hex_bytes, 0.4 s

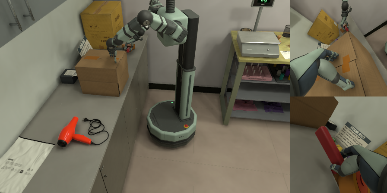R -202 1006 1892, -19 94 -29, -96 -24 -16, 15, tips 15 25 104, 19 54 105, 5 51 105, -11 48 102. L -265 832 1440, -1 100 3, 24 3 -97, 81, tips 13 10 102, 18 -89 104, 3 -90 105, -11 -90 102. Base. Camera 1895, -3 64 76, 100 4 0

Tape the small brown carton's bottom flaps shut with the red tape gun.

92A85460B56CA70867FF38008008008008008008008008008008008008008008008008008001E0800800800800800800800800800800800800800800800
